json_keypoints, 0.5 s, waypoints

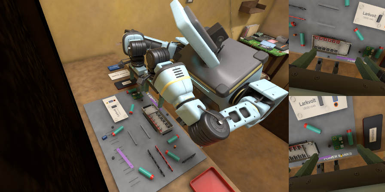R 426 -197 941, 0 0 -100, 2 -100 0, 110. L 432 -25 980, 0 0 -100, 0 -100 0, 110. Base. Camera 754 408 1483, -39 -62 -68, -87 49 5
{"right": {"points": [426.2, -196.4, 1060.6, 424.5, -131.7, 940.4, 427.4, -261.7, 940.8]}, "left": {"points": [431.9, -25.2, 1100.1, 432.0, -90.2, 980.1, 431.8, 39.8, 980.1]}, "base": [0.0, 0.0, 0.000]}

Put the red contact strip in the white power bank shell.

{"right": {"points": [426.2, -196.5, 1035.6, 425.0, -154.4, 915.5, 426.9, -239.0, 915.7]}, "left": {"points": [444.8, 7.7, 1090.1, 448.0, -32.3, 970.1, 441.7, 47.8, 970.1]}, "base": [-0.2, 0.4, 0.000]}
